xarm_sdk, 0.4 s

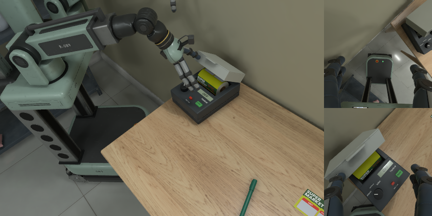R 628 -222 171, 54 -2 -84, -6 -100 -2, 126, tips 0 -76 146, 12 74 147, -12 74 147. L 555 53 297, 1 0 -100, 0 -100 0, 126, tips 0 75 145, 12 -74 147, -12 -74 147. Camera 677 -891 801, -18 62 -76, 98 9 -16
right.set_servo_cartesian([628.0, -221.7, 170.7, -178.9, -32.9, -4.3])
right.set_gripper_position(850)
right.move_thumb(0.0, -75.6, 145.5)
right.move_index(11.5, 73.8, 146.8)
right.move_middle(-11.5, 73.9, 147.0)
left.set_servo_cartesian([555.4, 52.7, 296.9, 180.0, -0.4, 0.0])
left.set_gripper_position(850)
left.move_thumb(0.0, 75.2, 145.4)
left.move_index(11.5, -73.9, 146.6)
left.move_middle(-11.5, -74.1, 146.5)

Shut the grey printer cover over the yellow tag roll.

right.set_servo_cartesian([604.6, -243.1, 126.4, -179.9, -31.4, -4.0])
right.move_thumb(0.0, -71.9, 146.4)
right.move_index(11.5, 74.3, 146.8)
right.move_middle(-11.5, 73.1, 147.0)
left.set_servo_cartesian([555.8, 52.8, 296.7, 180.0, -0.4, 0.0])
left.move_index(11.5, -74.1, 146.5)
